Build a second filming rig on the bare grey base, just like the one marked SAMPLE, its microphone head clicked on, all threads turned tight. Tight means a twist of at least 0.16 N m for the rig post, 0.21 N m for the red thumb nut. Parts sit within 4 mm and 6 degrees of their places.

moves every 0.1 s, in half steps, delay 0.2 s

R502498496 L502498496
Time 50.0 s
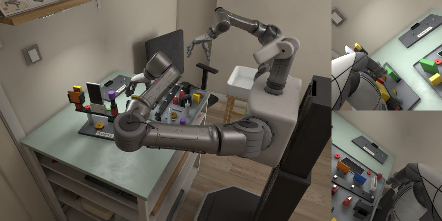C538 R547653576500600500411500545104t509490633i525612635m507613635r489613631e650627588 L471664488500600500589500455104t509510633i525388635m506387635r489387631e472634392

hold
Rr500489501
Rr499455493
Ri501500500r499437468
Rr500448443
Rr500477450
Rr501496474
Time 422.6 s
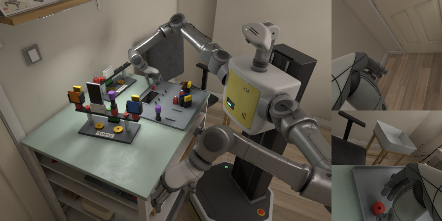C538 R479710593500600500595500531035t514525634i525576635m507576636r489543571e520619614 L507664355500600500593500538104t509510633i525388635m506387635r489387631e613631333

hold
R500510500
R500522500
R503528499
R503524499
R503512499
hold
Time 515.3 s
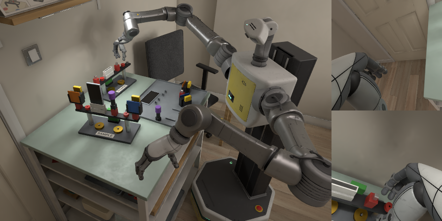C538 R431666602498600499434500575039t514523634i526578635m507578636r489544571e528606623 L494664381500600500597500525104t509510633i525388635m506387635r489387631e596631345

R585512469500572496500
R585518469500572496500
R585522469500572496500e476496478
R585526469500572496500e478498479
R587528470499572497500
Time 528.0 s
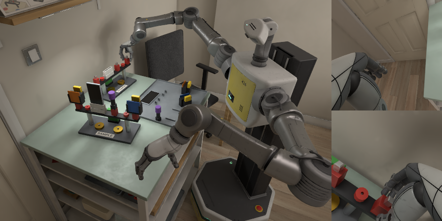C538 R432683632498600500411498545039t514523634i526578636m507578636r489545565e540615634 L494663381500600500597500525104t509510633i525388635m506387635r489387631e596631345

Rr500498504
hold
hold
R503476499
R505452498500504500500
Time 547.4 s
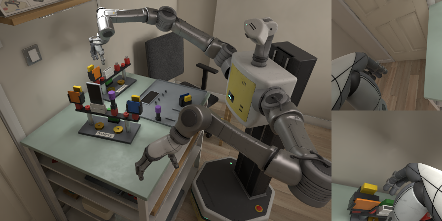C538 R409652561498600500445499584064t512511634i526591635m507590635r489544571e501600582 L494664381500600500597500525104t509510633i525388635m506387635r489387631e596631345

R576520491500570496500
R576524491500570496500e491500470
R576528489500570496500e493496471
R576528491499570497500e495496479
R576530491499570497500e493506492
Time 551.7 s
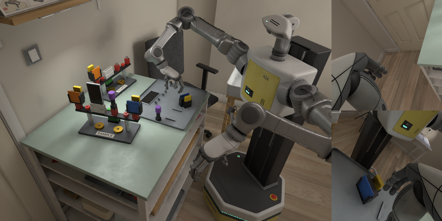C538 R510691547501600500590500457064t512511634i526591635m507590635r489544571e530611620 L536664381501600500592499538104t509510633i525388635m506387635r489387631e642631359

hold
hold
hold
hold
hold
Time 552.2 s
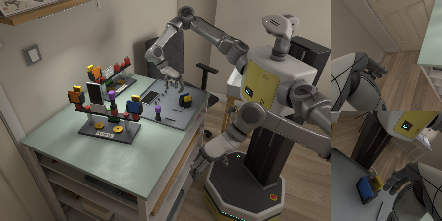C538 R511691547500600500590500457064t512511634i526591635m507590635r489544571e531611620 L537664381500600500592500538104t509510633i525388635m506387635r489387631e643631359

R518498501500512500500
R531500501500526500500
R547504501499542502500
R561508501499554502500
R566512500500560500500
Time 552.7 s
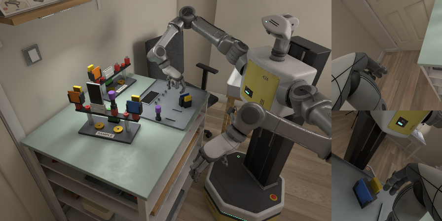C538 R517691547500600500582500442064t512511634i526591635m507590635r489544571e536612626 L537664381500600500592500538104t509510633i525388635m506387635r489387631e643631359

R564512501498558499500
R550510500498546499500
R534508500498530499500
R518504501498516499500
hold
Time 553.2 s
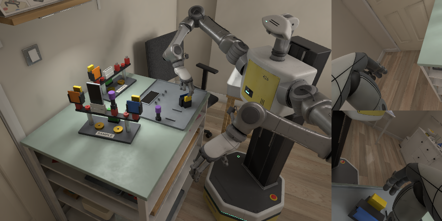C538 R530695547500600500548500413064t512511634i526591635m507590635r489544571e550614639 L537663381500600500592500538104t509510633i525388635m506387635r489387631e643631359

R503498499
hold
R502502501
R502518501
R502536501
R500550500
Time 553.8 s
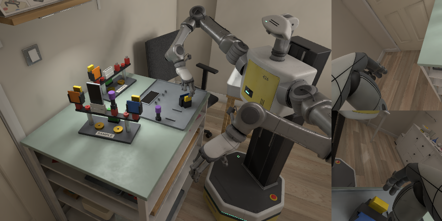C538 R531695547500600500546500411064t512511634i526591635m507590635r489544571e550615639 L537664381500600500592500538104t509510633i525388635m506387635r489387631e643631359

R500554500
R502548501
R504536502
R502518501
hold
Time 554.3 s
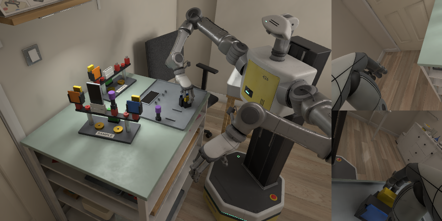C538 R531708547501600500546500411064t512511634i526591635m507590635r489544571e545618636 L537664381500600500592500538104t509510633i525388635m506387635r489387631e643631359

R503498499
Rt500502500i500498500m500499500
Rt501505500i500495500m500495500
Rt501508500i500491500m500492500
Rt502510500i500490500m500490500
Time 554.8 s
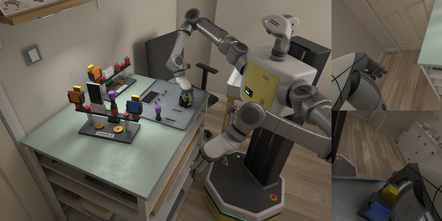C538 R531710547500600500546500411063t512512634i526590635m507590635r489544571e544618636 L537664381500600500592500538104t509510633i525388635m506387635r489387631e643631359

Rt500501500i500499500m500499500
Rt500508499i499496499m500497499r500500499
Rt501518497i499492499m500492498r500500497
Rt502530492i498485497m499486496
Rt502529492i499485497m499486496r500500497
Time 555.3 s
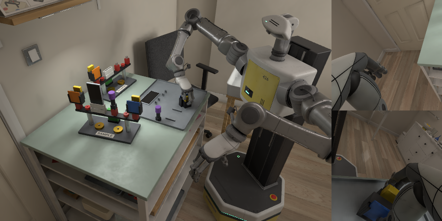C538 R531710547500600500546500411045t514520634i526581635m507582635r489544571e544618636 L537664381500600500592500538104t509510633i525388635m506387635r489387631e643631359

Rt502530492i499484497m499484496r500500497
Rt502530492i499483497m500484496r500500497
Rt502530492r500500497
Rt502531491r500501497
Rt502531491i498485496r500501497
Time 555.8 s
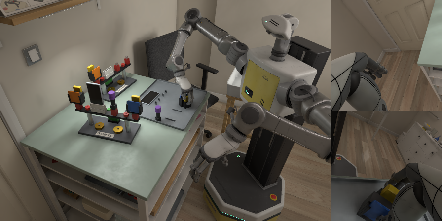C538 R531710547500600500546500411042t514521634i526580635m507580635r489544566e544618636 L537664381500600500592500538104t509510633i525388635m506387635r489387631e643631359

Rt502531491r500501497
Rt502531491
Rt502531491i498485497r500501498
Rt502531491r500501499
Rt502531491r500501499
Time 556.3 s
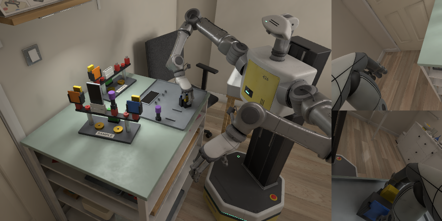C538 R531710547500600500546500411042t514521634i525580635m507580635r489545561e544618636 L537664381500600500592500538104t509510633i525388635m506387635r489387631e643631359

Rt502531491
Rt502531491
Rt502531491
Rt502531491
Rt502531491
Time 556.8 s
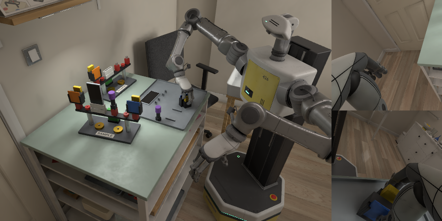C538 R531710547500600500546500411042t514522634i525580635m507580635r489546560e544618636 L537664381500600500592500538104t509510633i525388635m506387635r489387631e643631359

Rt502531491
Rt502531491
Rt502531491
Rt502531491
Rt502531491
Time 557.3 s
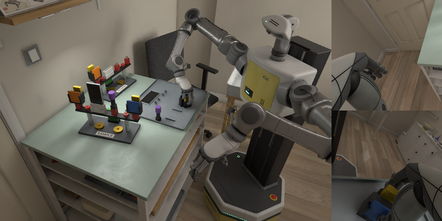C538 R531710547500600500546500411042t514522634i525580635m507580635r489546560e544618636 L537664381500600500592500538104t509510633i525388635m506387635r489387631e643631359

Rt502531491
Rt502531491
Rt502531491
Rt501531491
Rt501531491
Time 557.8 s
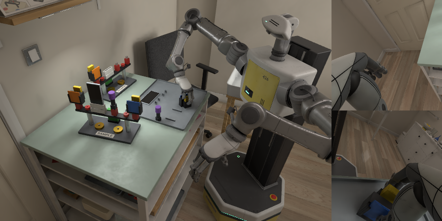C538 R531710547500600500546500411042t514522634i525580635m507580635r489546560e544618636 L537664381500600500592500538104t509510633i525388635m506387635r489387631e643631359

Rt501531491
Rt501531491
Rt501531491
Rt501531491
Rt501531491
